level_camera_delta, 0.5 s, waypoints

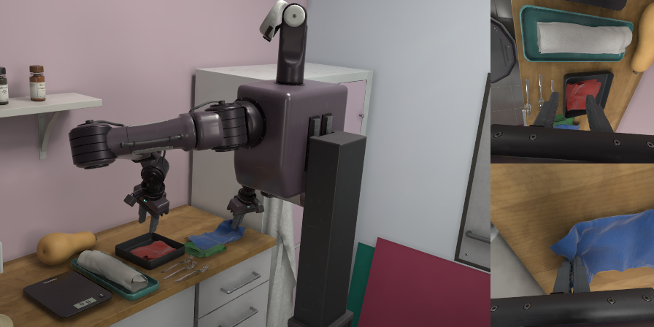R 9 791 1902, -25 94 22, -74 -4 -67, 3. L -257 634 1501, -16 92 35, -74 -35 58, 40. Base. Camera 1708, 2 27 96, 100 -6 0

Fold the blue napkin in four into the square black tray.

R498488498497499496501 L500500500 B500500500
